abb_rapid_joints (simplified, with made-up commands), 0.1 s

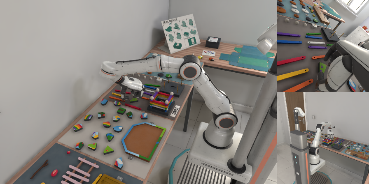R joints -17 32 70 -78 142 93, 596 59 20, 3 -6 -100, -66 -75 3, 28, tips 23 32 155, 23 101 156, 9 62 105, -14 57 94, -30 56 85. Torso joints 255. Camera 88 960 787, 38 -73 -57, -89 -46 -1
MoveAbsJ [-17.4,31.8,70.0,-78.0,141.7,93.2], v10, fine, tool0;
g_MoveTo 28.3;
Set_thumb [23.5,31.9,154.8];
Set_index [23.4,101.4,156.2];
Set_middle [8.8,61.7,105.2];
Set_ring [-14.3,57.1,93.8];
Set_little [-30.3,55.6,84.8];
Set_torso [254.6];

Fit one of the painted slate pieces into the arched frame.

MoveAbsJ [-17.5,32.1,69.9,-78.5,142.1,93.2], v20, fine, tool0;
Set_thumb [23.4,31.8,154.8];
Set_index [23.4,100.5,156.3];
Set_middle [8.4,61.7,105.1];
Set_ring [-14.4,57.0,94.1];
Set_little [-29.5,55.6,84.2];
